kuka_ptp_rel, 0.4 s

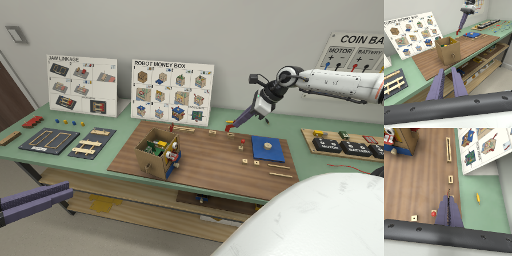R joints 70 96 -82 93 -74 52 -40, 449 -542 121, 45 17 -87, 48 -87 8, 4. L joints 46 44 -52 89 -62 54 -67, 516 55 158, 12 -91 -39, -99 -13 0, 20. Torso joints 379. Base. Head -39 40. Camera 136 -53 557, 60 -48 -64, -63 -78 0

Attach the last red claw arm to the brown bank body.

R: PTP_REL {A1 3.22, A2 -2.17, A3 2.31, A4 18.64, A5 -23.38, A6 4.01, A7 45.49}
R: GRIP(0.0)
L: PTP_REL {A1 -0.11, A2 -0.03, A3 -0.01, A4 -0.06, A5 -0.01, A6 -0.04, A7 -0.14}
SET_torso({t1 1.1})
